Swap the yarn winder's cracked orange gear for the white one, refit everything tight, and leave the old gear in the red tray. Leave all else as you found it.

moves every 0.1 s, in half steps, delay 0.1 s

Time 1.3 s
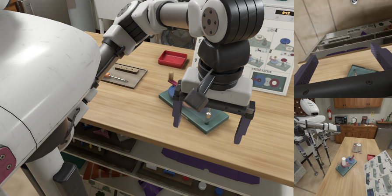C540 R535585328500600499407500537110e497560404

R500458500e500458500
R500458500e500458500
R500456500e500458500
R500458500e500458500
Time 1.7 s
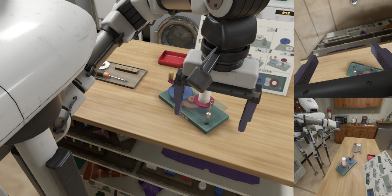C540 R535576328500600499407500537110e497551404

R500460500e500458500
R500460500e500458500
R500458500e500458500
R500462500e501460502
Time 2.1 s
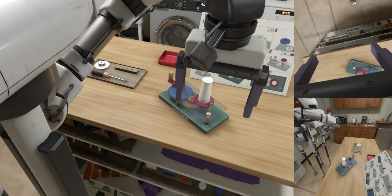C540 R535567328500600499407500537110e497542404

R500472500e501464504
R500484500e501478504
hold
hold
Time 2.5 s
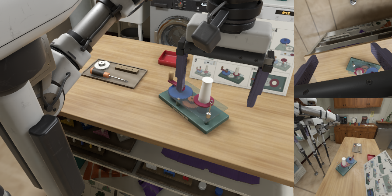C540 R535564328500600499407500537110e497537404

hold
hold
hold
B501502500
B504509500
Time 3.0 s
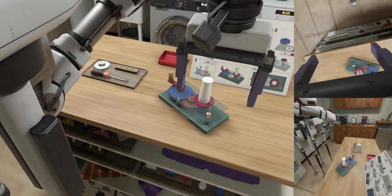C540 R535564328500600499407500537110e497537404

B509519500
B513527500
B516531500
B515531500
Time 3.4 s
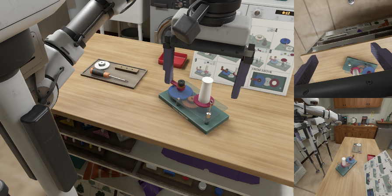C540 R527564337500600499407501537110e490537413

B512526499
B508517499
hold
hold
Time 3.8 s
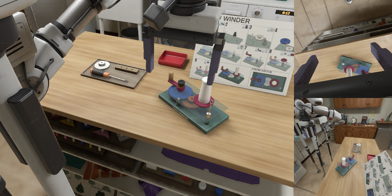C540 R521564343500600499407501537110e484537419

hold
hold
hold
hold
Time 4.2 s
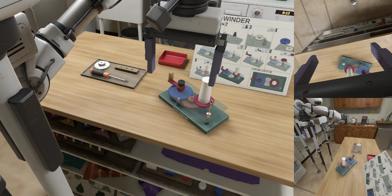C540 R522564342500600499407501537110e484537419

hold
hold
R497498505500498500460
R487492522502482499460
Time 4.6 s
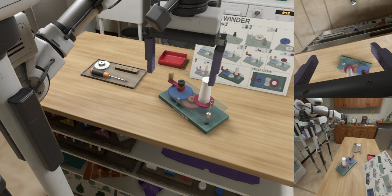C540 R522564343500600499407500537110e484537419

R473488546502462499460
R454490576504442499460
R442496600506426498460
R435500612506418500473
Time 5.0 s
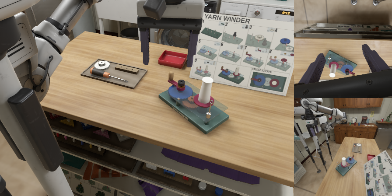C540 R511562361501600503400501490056e467533429

R433504615505416503500
R431506614505416503500
R431506614505416505500
R431508614505416505500
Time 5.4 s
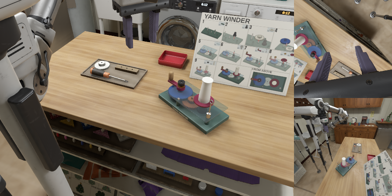C540 R498563382497600505420500440050e438533438

R431510614505416505500
R431514614504416507500
R432516611504416507500
R432518611502416508500
